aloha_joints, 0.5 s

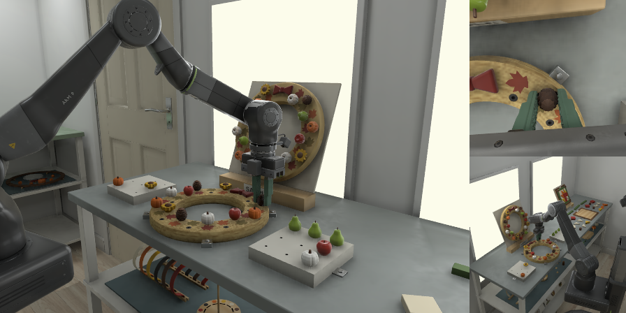R joints 33 56 61 0 62 -19, 550 -399 48, 0 0 -100, -25 -97 0, 26. Torso joints 443. Base. Camera -280 -783 384, 85 48 -23, 49 -87 0
[0.579, 0.983, 1.068, -0.003, 1.090, -0.330, 0.23, 0.443, 0.000, 0.000, 0.000]

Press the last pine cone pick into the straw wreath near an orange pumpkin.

[0.577, 0.980, 1.066, -0.005, 1.095, -0.331, 0.37, 0.443, 0.000, 0.000, 0.000]
